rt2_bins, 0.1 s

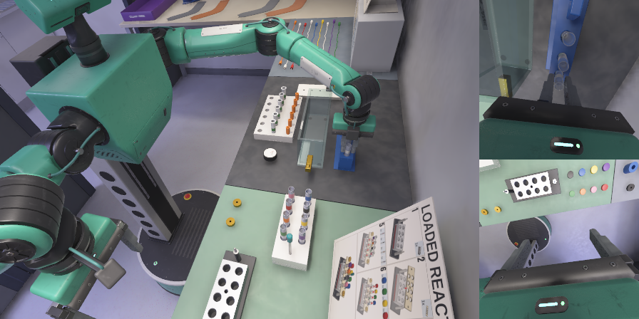R 381 -480 321, 0 0 -100, 0 -100 0, 110. L 746 98 91, 0 0 -100, 100 0 0, 19. Base. Camera 680 -546 748, -30 61 -74, 95 28 -15

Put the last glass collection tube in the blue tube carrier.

0 128 128 128 128 128 128 0 128 128 128 128 128 128 192 128 128 128
